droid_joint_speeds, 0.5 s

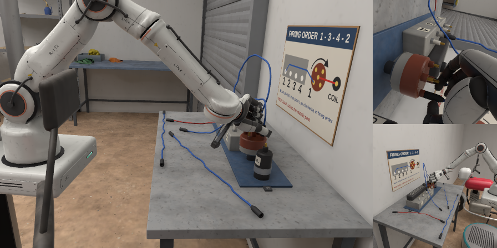R joints -2 35 99 -65 -60 -7, 786 217 133, 85 28 -45, -30 95 2, 13, tips 24 43 154, 24 93 156, 9 63 102, -14 58 92, -30 56 81. Torso joints 521. Base. Camera 582 -747 474, -7 94 -33, 99 9 4

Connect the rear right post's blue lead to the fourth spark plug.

[-0.07, -0.29, 0.26, -0.15, -0.01, 0.50, 0.89, 0.000, 0.000, 0.000, 0.001, -0.006, 0.001, 0.000, 0.000, 0.002, 0.000, -0.002, 0.003, 0.000, -0.002, 0.005, 0.000, 0.000, 0.000, 0.000]
